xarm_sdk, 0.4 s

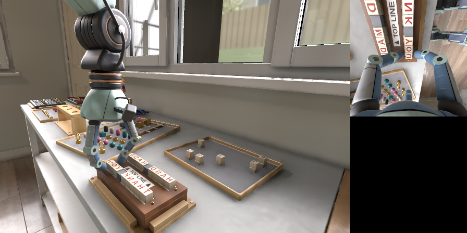R 338 51 815, -4 -2 -100, -85 53 2, 89, tips 0 -22 146, 20 11 147, -97 56 127. Base. Camera 183 -297 1003, 69 68 -25, 71 -71 2
arm.set_servo_cartesian([337.8, 51.2, 814.6, 178.6, -2.2, -122.2])
arm.set_gripper_position(534)
arm.move_thumb(0.0, -22.4, 146.0)
arm.move_index(20.3, 11.2, 146.7)
arm.move_middle(-97.5, 56.0, 126.9)
base.move(0.0, 0.0, 0.0)

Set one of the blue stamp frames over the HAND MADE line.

arm.set_servo_cartesian([345.0, 53.8, 835.0, 179.0, -2.2, -130.4])
arm.set_gripper_position(594)
arm.move_thumb(0.0, -28.8, 147.0)
arm.move_index(27.8, 15.9, 146.8)
arm.move_middle(-97.8, 55.7, 126.3)
